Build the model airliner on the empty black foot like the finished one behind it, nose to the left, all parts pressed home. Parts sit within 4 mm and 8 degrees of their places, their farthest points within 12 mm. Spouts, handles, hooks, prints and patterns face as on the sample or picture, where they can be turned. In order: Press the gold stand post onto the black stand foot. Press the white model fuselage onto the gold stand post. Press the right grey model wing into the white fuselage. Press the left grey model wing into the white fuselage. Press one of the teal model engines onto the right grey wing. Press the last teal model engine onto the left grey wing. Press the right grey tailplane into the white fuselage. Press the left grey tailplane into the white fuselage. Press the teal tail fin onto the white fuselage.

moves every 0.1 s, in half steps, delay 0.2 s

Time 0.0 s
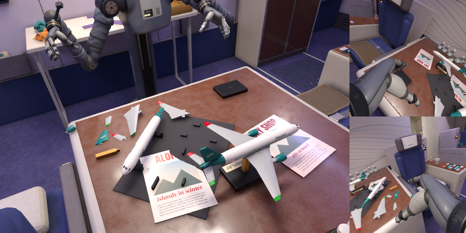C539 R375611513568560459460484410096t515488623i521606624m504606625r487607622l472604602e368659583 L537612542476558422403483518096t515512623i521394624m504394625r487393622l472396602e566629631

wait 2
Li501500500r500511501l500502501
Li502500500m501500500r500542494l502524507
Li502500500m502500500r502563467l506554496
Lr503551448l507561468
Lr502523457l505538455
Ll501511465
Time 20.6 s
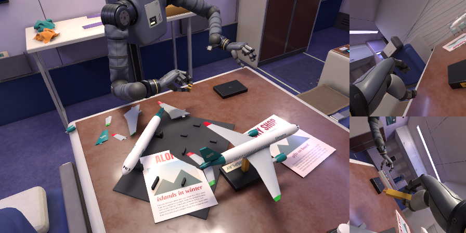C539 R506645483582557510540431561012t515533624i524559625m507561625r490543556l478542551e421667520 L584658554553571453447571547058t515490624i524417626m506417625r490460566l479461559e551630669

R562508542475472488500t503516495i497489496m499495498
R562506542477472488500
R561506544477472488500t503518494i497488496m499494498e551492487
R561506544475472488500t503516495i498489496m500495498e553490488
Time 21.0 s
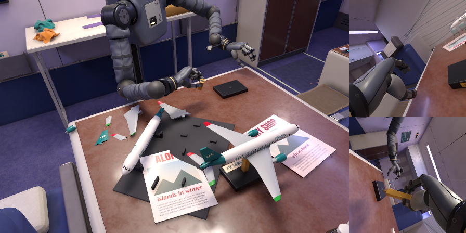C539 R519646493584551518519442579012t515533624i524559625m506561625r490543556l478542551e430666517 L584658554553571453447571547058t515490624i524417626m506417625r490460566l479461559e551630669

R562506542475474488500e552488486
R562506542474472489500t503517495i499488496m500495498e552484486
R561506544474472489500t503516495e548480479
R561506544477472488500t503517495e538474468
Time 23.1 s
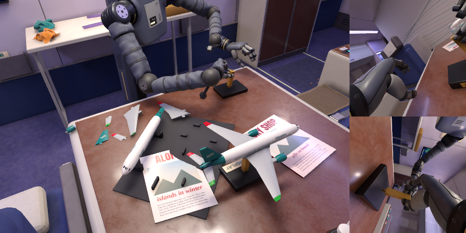C539 R555654519581542540460489591012t516532625i524558626m506561625r490543556l478542551e459654506 L584658554553571453447571547058t515490624i524417626m506417625r490460566l479461559e551630669

R500502504504502488500e488506501
hold
hold
hold
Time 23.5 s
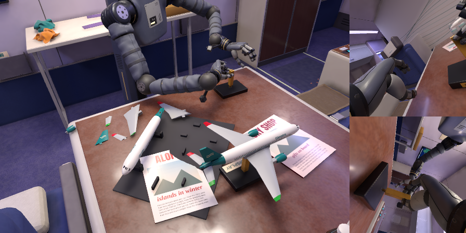C539 R555654520586532541460490591012t516532625i524558626m506561625r490543556l478542551e457656509 L584658554553571453447571547058t515490624i524417626m506417625r490460566l479461559e551630669

hold
hold
R497500501
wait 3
R500500500501498498500
hold
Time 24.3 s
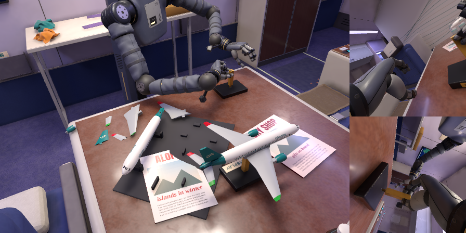C539 R554654520586531541460490591012t516532625i524558626m506561625r490543556l478542551e456656508 L584658554553571453447571547058t515490624i524417626m506417625r490460566l479461559e551630669

R501500498
R500502500501500498500
R500504500
R500506500
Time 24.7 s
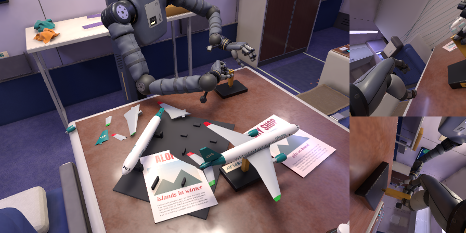C539 R555654520586531542459490591012t516532625i524558626m506561625r490543556l478542551e456656508 L584658554553571453447571547058t515490624i524417626m506417625r490460566l479461559e551630669

R498506499
R498506499
R500506500t501516495m500495498
R500506500
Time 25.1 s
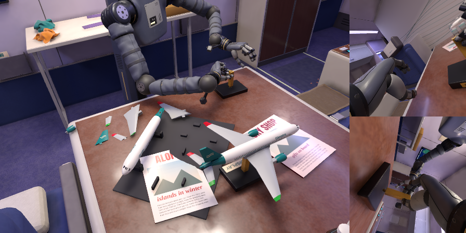C539 R554655520586530542459490591012t516532625i524558626m506561625r490543556l478542551e456656509 L584658554553571453447571547058t515490624i524417626m506417625r490460566l479461559e551630669

hold
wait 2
R500502500t502523492i497485494m499492497
R500504500t502525490i497484493m499491496
R500508500t502526490i496483493m499490496
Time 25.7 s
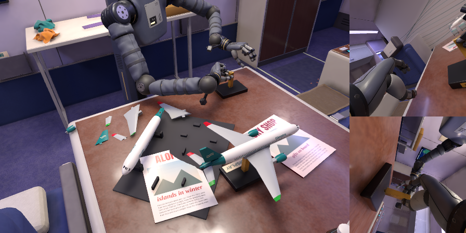C539 R554656520586530542459490591012t515532625i524558626m507561625r490543556l478542551e456657509 L584658554553571453447571547058t515490624i524417626m506417625r490460566l479461559e551630669

R500510500
R500510500t503530488i496481492m499488495
R499510502t504526490i497483493m500490496
R500512500499502502500t504530488i496481492m500488495
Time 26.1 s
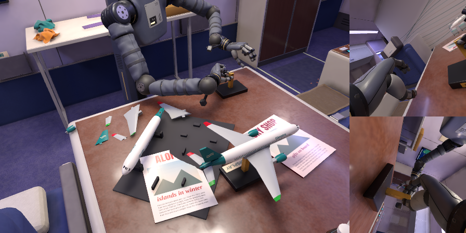C539 R555658520586530542459490591011t515533625i523558625m506560625r490543556l478542551e456657509 L584658554553571453447571547058t515490624i524417626m506417625r490460566l479461559e551630669

R501514498t505533485i495480491m499487494
R501514498t506536483i496479490m499486493
Ri494479490
hold
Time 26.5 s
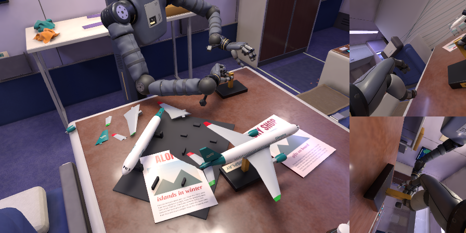C539 R554658520586529541460490591011t514533625i526557625m506560625r490543556l478542551e455657509 L584658554553570453448571547058t515490624i524417626m506417625r490460566l479461559e551630669

R501514498t507536483
hold
hold
hold
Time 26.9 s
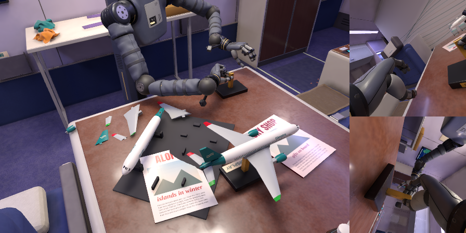C539 R554658520586529541460490591011t513533624i522558625m506560625r490543556l478542551e455657510 L584658554553571453447571547058t515490624i524417626m506417625r490460566l479461559e551630669

R500514500499502502500
R500514500498504504500
R500516500500506504500
hold
hold
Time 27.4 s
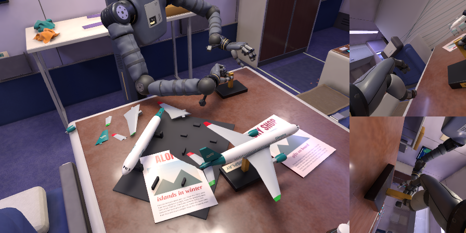C539 R554658520587529540461490592011t513533624i522557625m506560625r490543556l478542551e455658510 L584658554553570453448571547058t515490624i524417626m506417625r490460566l479461559e551630669

R503516499498502504500
Rt510536483
hold
hold
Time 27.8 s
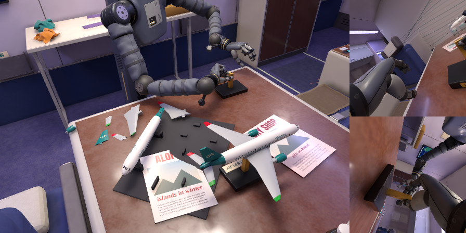C539 R554658520587530538463489592011t513533624i522558625m506560625r490543556l478542551e454658510 L584658554553570453448571547058t515490624i524417626m506417625r490460566l479461559e551630669

R502516501
R503516504
hold
R503514504
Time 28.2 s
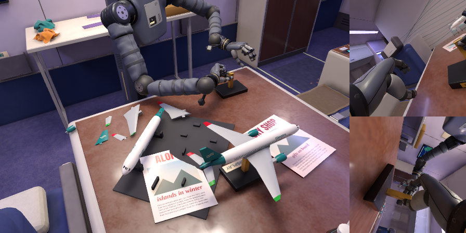C539 R554658520588530538464489593011t513533624i522557625m506560625r490543556l478542551e454658510 L584658554553570453448571547058t515490624i524417626m506417625r490460566l479461559e551630669

hold
R504516502
R504514502
hold
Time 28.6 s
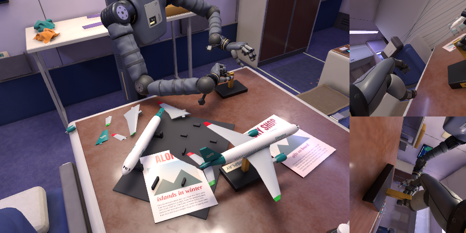C539 R555658521588530538464490593011t513533624i522557625m506560625r490543556l478542551e454658511 L584658554553571453448571547058t515490624i524417626m506417625r490460566l479461559e551630669

hold
R502516501
R500518500
R501520498t511536483m499485493
R501520498
hold
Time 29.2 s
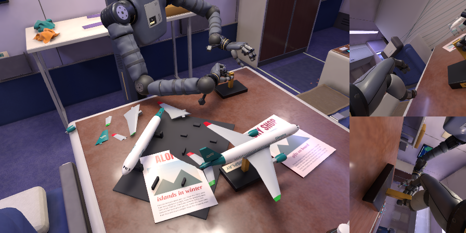C539 R555658521588530538464490593011t513533624i522557625m506560625r490543556l478542551e454658511 L583658554553570453448571547058t515490624i524417626m506417625r490460566l479461559e551630669

R501520498t507537482i498481492m499484492
hold
R502520501
hold
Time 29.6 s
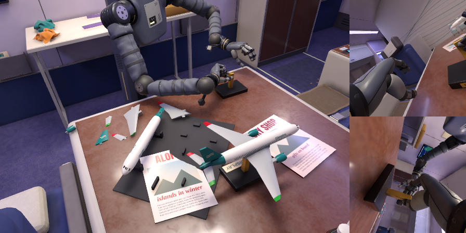C539 R555658520588530538464490593011t513533624i523557625m507560625r490543556l478542551e454658511 L583658554553570453448571547058t515490624i524417626m506417625r490460566l479461559e551630669

hold
R502518501
R502516501499500502500
R500512500
R499506502
R499504502497500501500
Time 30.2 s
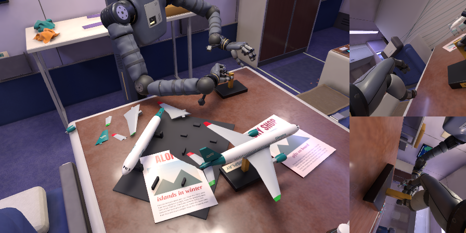C539 R555658521588529538464489593010t513533624i526557625m507560625r490543556l478542551e454658511 L583658554553570453448571547058t515490624i524417626m506417625r490460566l479461559e551630669

R499502502
hold
hold
Rt502520493i496491497m499492497
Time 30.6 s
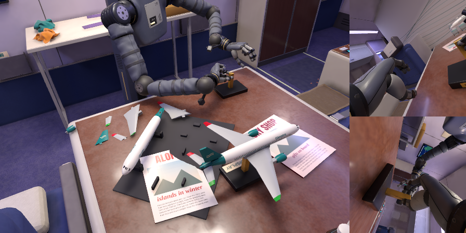C539 R555658521588529537464489593011t515533625i526557625m507559625r490543556l478542551e454659511 L584658554553571453447571547058t515490624i524417626m506417625r490460566l479461559e551630669

Rt499500500i499500500m500499500
Rt500499500i500501500m500501500
R500502500t500498500i501503500m500503500
Rt500498500i501504500m500504500
Rt501494499i500509500m500508500r500499502l500499501
Rt501487499i500516500m500515500r500496503l501498505
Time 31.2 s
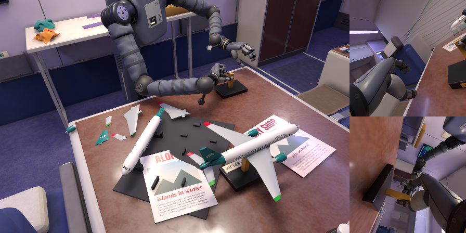C539 R554658521588530537464490593016t514529625i526559626m507561625r490543556l478542551e454659511 L584658554553571453447571547058t515490624i524417626m506417625r490460566l479461559e551630669

Rt501482499i499520500m499521500r500499505l500499503
Rt500486500i498516500m499514500r500499503l501499505
Rr500501505l501499504
Rt500498500
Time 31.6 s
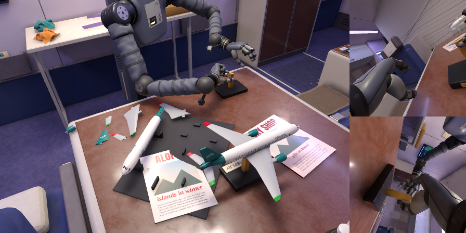C539 R554658521588530537464490593043t515517624i526575626m507577625r490540559l478540555e454658511 L584658554553571453447571547058t515490624i524417626m506417625r490460566l479461559e551630669

Rr500501503l500499502
Rr500500502
Rl500500501
hold
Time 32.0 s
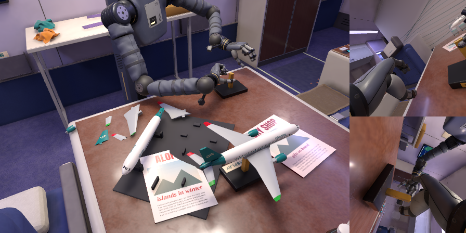C539 R555658520588530537464490593058t515510624i524583626m506583625r490541565l478539559e454658511 L584658554553571453447571547058t515490624i524417626m506417625r490460566l479461559e551630669

Rr500499501
R501500498
R502498496
R500492496
R499484497
R497478496
R496472496502504501500
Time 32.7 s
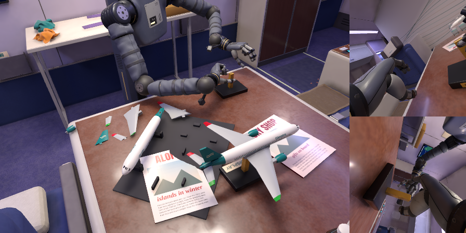C539 R555657520588530537464490593058t515510624i524583626m506583625r490540566l478539560e454658510 L584658554553571453447571547058t515490624i524417626m506417625r490460566l479461559e551630669

R487472489502510505500
R476480481502516510500
R463488471503524513500
R456494463504530515500
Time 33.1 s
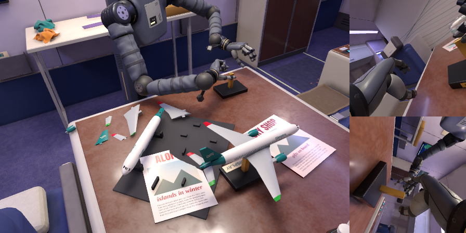C539 R554652518589531535467488594058t515510624i524583626m506583625r490540566l478539560e453658509 L584658554553571453447571547058t515490624i524417626m506417625r490460566l479461559e551630669

R453498459503534517500
R453500459505534518500
R452500458505534518500
R452500458505534518500
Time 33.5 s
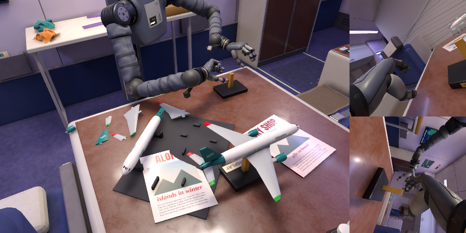C539 R545651510590541516489484598058t515510624i524583626m506583625r490540566l478539560e441661509 L584658554553571453447571547058t515490624i524417626m506417625r490460566l479461559e551630669

R453500459503534517500
R456500458503534517500
R456500458505536518500
R454500457505536518500e462500504
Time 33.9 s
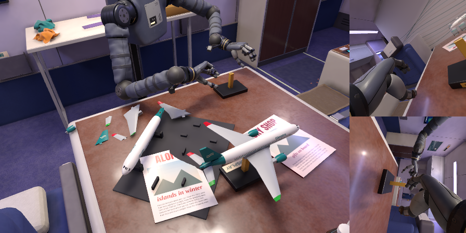C539 R535651500585552495516482597058t515510624i524583626m506583625r490540566l478539560e429662508 L584658554553571453447571547058t515490624i524417626m506417625r490460566l479461559e551630669

R454500457505534518500e467500504
R454500457505534518500
R456500458502534519500
R456500458502534519500
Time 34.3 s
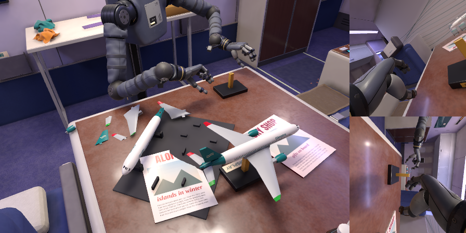C539 R525652490574563476543483588058t515510624i524583626m506583625r490540566l478539560e420662509 L584658554553571453447571547058t515490624i524417626m506417625r490460566l479461559e551630669

R457500456505534518500
R457500456505534518500e487496496
R457500456504534520500e491496496
R457500456504534520500
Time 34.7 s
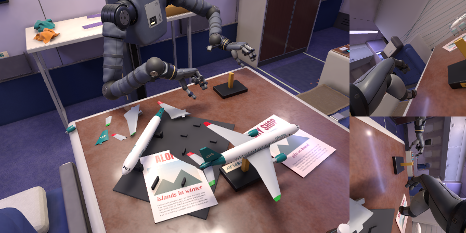C539 R514652480556573461566488574058t515510624i524583626m506583625r490540566l478539560e414660507 L584658554553571453447571547058t515490624i524417626m506417625r490460566l479461559e551630669

R457500456503536517500
R457500456503536517500
R456500454504534520500
R458500455504534520500
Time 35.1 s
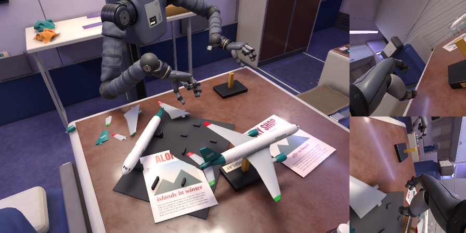C539 R504652470535580452584496554058t515510624i524583626m506583625r490540566l478539560e412659506 L584658554553571453447571547058t515490624i524417626m506417625r490460566l479461559e551630669

R458502455505534518500e504490482
R458502455505534518500e506492483
R458500455504534520500
R457500452502534519500
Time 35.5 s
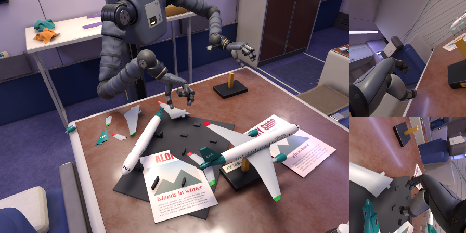C539 R494653460511585448595507531058t515510624i524583626m506583625r490540566l478539560e412656502 L584658554553571453447571547058t515490624i524417626m506417625r490460566l479461559e551630669

R457502452503534517500
R456502454505534518500
R459502453504534520500
R459502453502534519500
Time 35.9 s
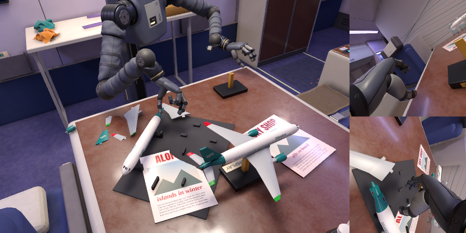C539 R484653450486586451598520507058t515510624i524583626m506583625r490540566l478539560e412653497 L584658554553571453447571547058t515490624i524417626m506417625r490460566l479461559e551630669

R460502455503534517500
R461502458504532515500e511484478
R469500464503524513500e511488483
R478500476502516510500
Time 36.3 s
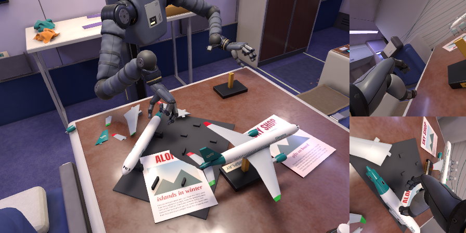C539 R474654440463584460593533483058t515510624i524583626m506583625r490540566l478539560e413649491 L584658554553571453447571547058t515490624i524417626m506417625r490460566l479461559e551630669

R488500488501510507500
R496502496
hold
hold
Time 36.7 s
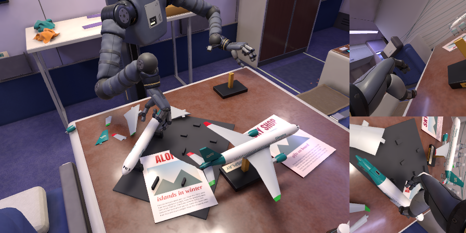C539 R469654435452581467587540471058t515510624i524583626m506583625r490540566l478539560e415646488 L584658554553571453447571547058t515490624i524417626m506417625r490460566l479461559e551630669

hold
hold
hold
R501500498
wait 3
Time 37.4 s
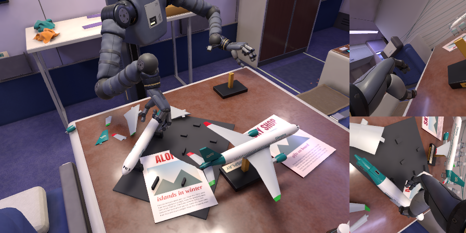C539 R469654434451581468587541471058t515510624i524583626m506583625r490540566l478539560e415646488 L584658554553571453447571547058t515490624i524417626m506417625r490460566l479461559e551630669

R498502499
R495508497
R492516494
R488520492
R487522491
R487522491
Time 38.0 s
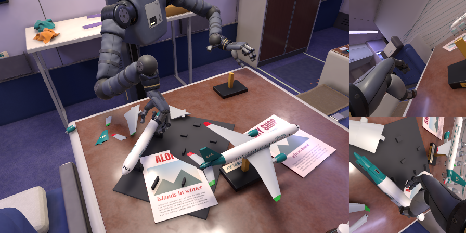C539 R468656434451581468587540471058t515510624i524583626m506583625r490540566l478539560e414647489 L584658554553571453447571547058t515490624i524417626m506417625r490460566l479461559e551630669

R488520492
R492516494
R495512497
R496506498
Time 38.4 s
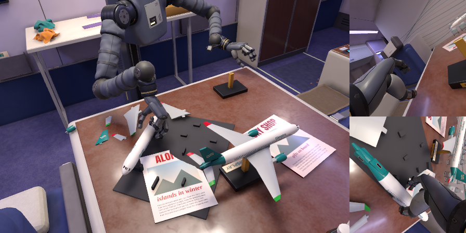C539 R465660432451581468587540471058t515510624i524583626m506583625r490540566l478539560e411648490 L584658554553571453447571547058t515490624i524417626m506417625r490460566l479461559e551630669

hold
hold
R500500500
hold
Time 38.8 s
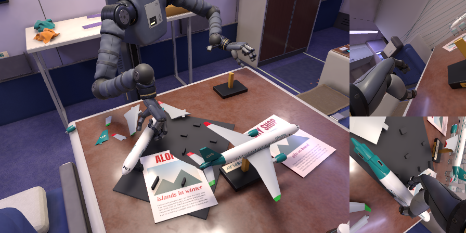C539 R464662431451581467587540471058t515510624i524583626m506583625r490540566l478539560e410648491 L584658554553571453447571547058t515490624i524417626m506417625r490460566l479461559e551630669

Rt500505500i500496500m500496500
Rt500506500i500495500m500495500
Rm500495500
Rt500504500i500495500m500495500
Rt500504500i500495500m500495500
Ri500494500m500495500
Rt500504500i500494500m500495500
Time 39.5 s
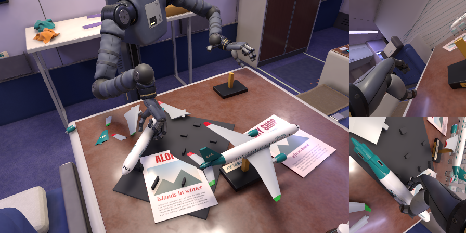C539 R464662431451581467587541471047t515516624i524578626m506577625r490540566l478539560e410648491 L584658554553571453447571547058t515490624i524417626m506417625r490460566l479461559e551630669

Rt500504500i500494500m500495500
Rt500504500i499497500m500495500
Rt500499500i499499499m500495500
Rt501510498i499493498m500496498r500500499l501500499
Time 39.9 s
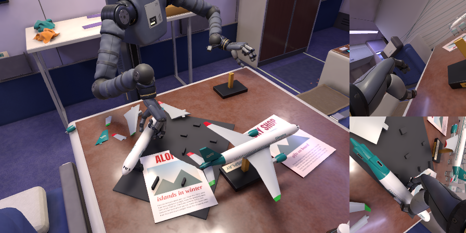C539 R464662431451581467587540471037t515520624i524572626m506571625r490540566l478539560e410648491 L584658554553571453447571547058t515490624i524417626m506417625r490460566l479461559e551630669

Rt502521495i499488497m500492497r500500497l501500497
Rt502531491i499485496m499489495
R500496500t502529492r500500497l501500497
R500492500i498484496m499488495r500500497l501500498
